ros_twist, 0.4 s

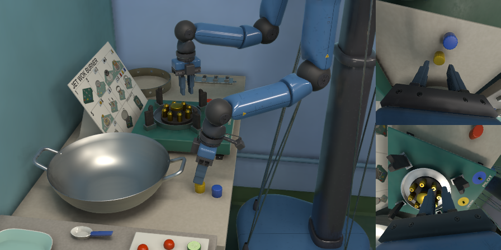R 449 -62 151, 0 1 -100, -93 -37 0, 20. L 405 337 59, 24 -4 -97, 15 99 0, 45. Base. Camera 409 1467 866, 2 -87 -49, -100 -1 -2

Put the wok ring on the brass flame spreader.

right_twist: {linear: {x: 0.053, y: -0.219, z: -0.051}, angular: {x: 0.00, y: 0.00, z: -0.38}}
right_gripper: {position: 0.020}
left_twist: {linear: {x: 0.000, y: 0.000, z: 0.000}, angular: {x: 0.00, y: 0.00, z: 0.00}}
left_gripper: {position: 0.045}
cmd_vel: {linear: {x: 0.000, y: 0.000}, angular: {z: 0.000}}
